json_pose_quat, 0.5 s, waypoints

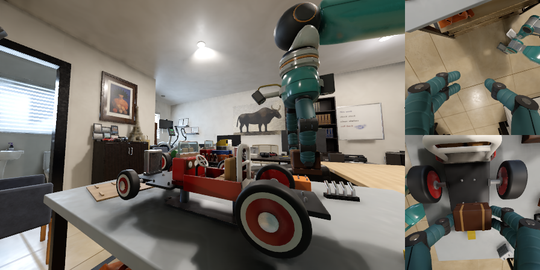R 388 -228 137, 0 -2 -100, 78 -63 1, 53, tips 0 -35 145, 12 35 147, -12 35 146. L 392 343 216, 0 0 -100, -87 -50 0, 39, tips 0 29 145, 12 -28 147, -12 -28 146. Base. Camera 178 -14 154, 99 -16 7, -16 -99 0
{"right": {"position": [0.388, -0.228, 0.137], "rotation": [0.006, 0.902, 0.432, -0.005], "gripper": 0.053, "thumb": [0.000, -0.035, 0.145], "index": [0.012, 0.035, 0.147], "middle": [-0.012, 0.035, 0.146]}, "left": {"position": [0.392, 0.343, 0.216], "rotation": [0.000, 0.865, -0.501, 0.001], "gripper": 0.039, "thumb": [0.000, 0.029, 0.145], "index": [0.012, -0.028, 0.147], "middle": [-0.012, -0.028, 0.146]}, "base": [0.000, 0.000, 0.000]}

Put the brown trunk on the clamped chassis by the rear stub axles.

{"right": {"position": [0.384, -0.223, 0.110], "rotation": [0.003, 0.902, 0.432, -0.002], "gripper": 0.038, "thumb": [0.000, -0.018, 0.141], "index": [0.012, 0.022, 0.145], "middle": [-0.012, 0.022, 0.144]}, "left": {"rotation": [0.001, 0.865, -0.501, 0.001], "gripper": 0.040, "thumb": [0.000, 0.029, 0.146], "index": [0.012, -0.028, 0.146]}}
